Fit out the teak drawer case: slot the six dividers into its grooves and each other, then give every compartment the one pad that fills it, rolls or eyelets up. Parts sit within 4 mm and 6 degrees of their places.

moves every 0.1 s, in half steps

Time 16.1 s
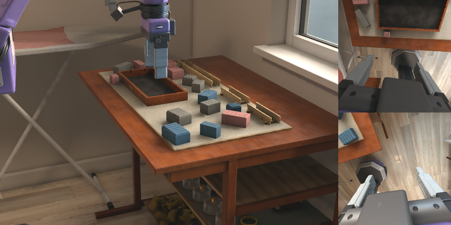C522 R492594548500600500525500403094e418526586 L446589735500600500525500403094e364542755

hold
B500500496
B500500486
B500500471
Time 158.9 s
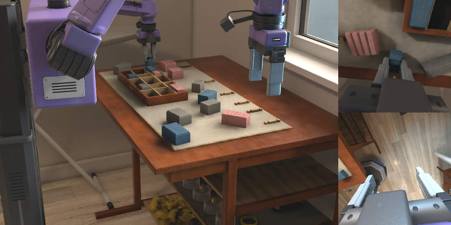C522 R552594518500600500521500402094e480525559 L478656794500600500405500469027e409587749

L521426427
L531440392500496500500
L536460374
L539482366499496502500
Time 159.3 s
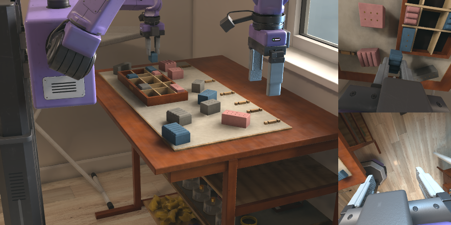C522 R552594518500600500521500402094e480525559 L484646775501600501406501467027e404586748

L540492365499496502500
L541498363497496501500
L540500362497496501500
L540502362497496501500
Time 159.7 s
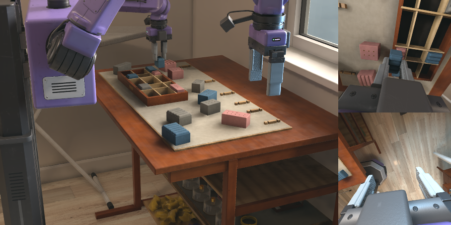C522 R552594518500600500521500402094e480525559 L491646752500600500407500464027e406586748

L540502362497494501500
L540502362
L538502368498496499500
L530508390500498500500e559494499
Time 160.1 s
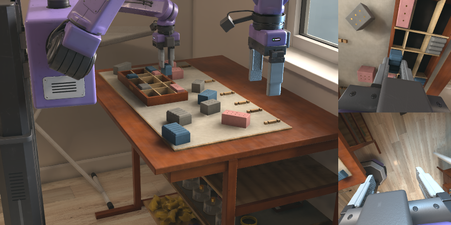C522 R552594518500600500521500402094e480525559 L498646728500600500408500462027e415583749

L521514420500498500500
L512514455
hold
hold
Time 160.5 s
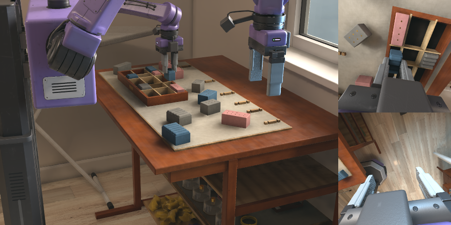C522 R552594518500600500521500402094e480525559 L500648720500600500408500461027e422583748

hold
hold
L500514500
L499528502498500499500
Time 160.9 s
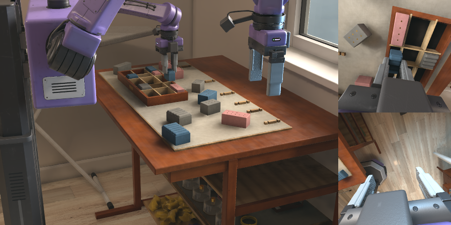C522 R552594518500600500521500402094e480525559 L500649720500600500408500461027e422583748

L499538502
L499536502
L500538500
L501540498
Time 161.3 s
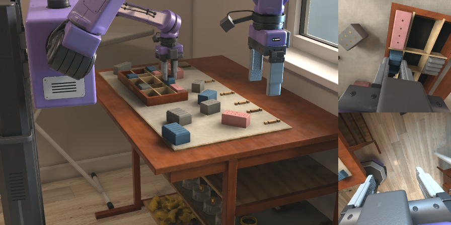C522 R552594518500600500521500402094e480525559 L500656720501600499408500461027e422585748

L500532500
L500522500
hold
hold
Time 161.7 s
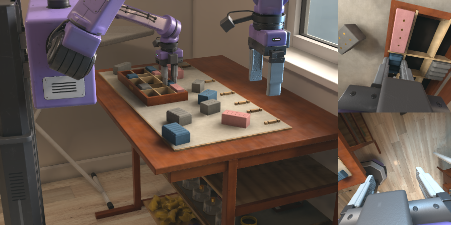C522 R552594518500600500521500402094e480525559 L500660720501600499408500461027e423585748

hold
L500498500500500500510
L500500500500500500509
hold
L500500500
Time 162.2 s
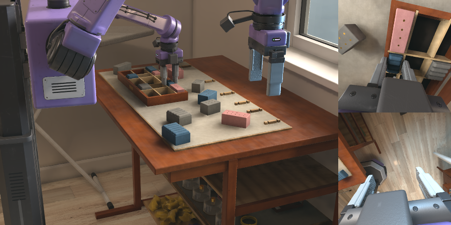C522 R552594518500600500521500402094e480525559 L500660720501600499408500461036e423585748

L500496500
L500476500
L505458493500504500500
L525454461500526500500
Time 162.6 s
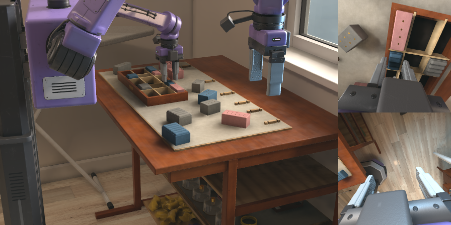C522 R552594518500600500521500402094e480525559 L501655720501600499407500462036e423585748

L548466424502554501500
L567482396502574501500e605488475
L575492389502580501520e614496465
L574498386500580500500e614500455
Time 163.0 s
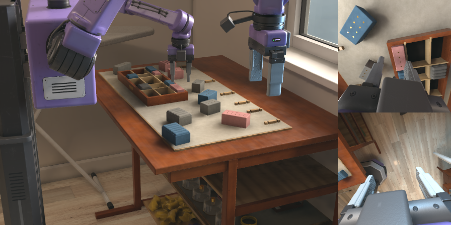C522 R552594518500600500521500402094e480525559 L512652703500600500400500505056e438582745

L573500388498580499500e609506449
L571500386498580499500
L573500388498580499500
L574500386499580497500
